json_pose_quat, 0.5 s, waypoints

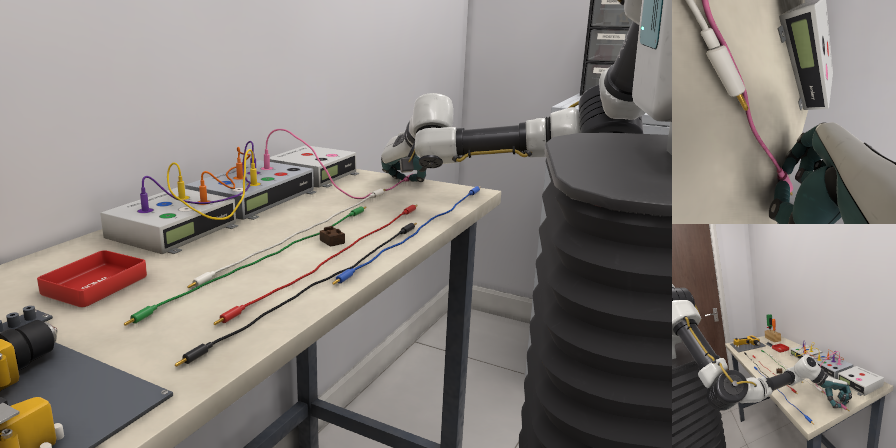R 389 -630 1, -23 -57 -79, 93 -37 0, 1, tips 18 34 106, 19 58 107, 6 43 73, -10 40 65, -21 39 59. Base. Camera 231 761 390, 21 -92 -33, -97 -22 -1
{"arm": {"position": [0.389, -0.630, 0.001], "rotation": [0.180, 0.783, 0.531, -0.270], "gripper": 0.001, "thumb": [0.018, 0.034, 0.106], "index": [0.019, 0.058, 0.107], "middle": [0.006, 0.043, 0.073], "ring": [-0.010, 0.040, 0.065], "little": [-0.021, 0.039, 0.059]}, "base": [0.000, 0.000, 0.000]}

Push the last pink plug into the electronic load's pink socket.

{"arm": {"position": [0.389, -0.629, 0.000], "gripper": 0.000, "thumb": [0.018, 0.037, 0.105], "index": [0.019, 0.055, 0.106], "middle": [0.006, 0.043, 0.067], "ring": [-0.010, 0.040, 0.060], "little": [-0.021, 0.040, 0.054]}}
